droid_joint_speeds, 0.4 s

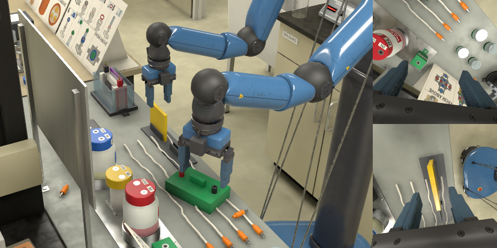R joints 8 13 96 0 -109 -97, 505 -274 136, 0 0 -100, -100 1 0, 50. L joints 4 47 64 0 -111 25, 678 252 270, 0 0 -100, -47 88 0, 94. Torso joints 830. Base. Camera 1275 1120 1085, -45 -71 -55, -86 52 3

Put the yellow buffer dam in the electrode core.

[0.01, -0.03, -0.17, 0.00, 0.19, 0.00, 0.71, 0.00, 0.00, 0.00, 0.00, 0.00, 0.00, 0.00, 0.000, 0.000, 0.000, 0.000]
